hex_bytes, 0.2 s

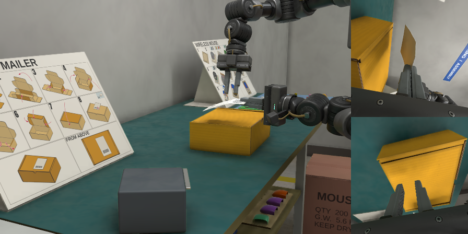R 188 222 1505, -14 94 -31, 91 0 -40, 22. L 203 224 1288, -77 0 63, 0 -100 0, 0. Base. Camera 379, 0 20 98, 100 1 0

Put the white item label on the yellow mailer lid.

800800800800800800CC65777AD9117F479C7FEFF9800800800
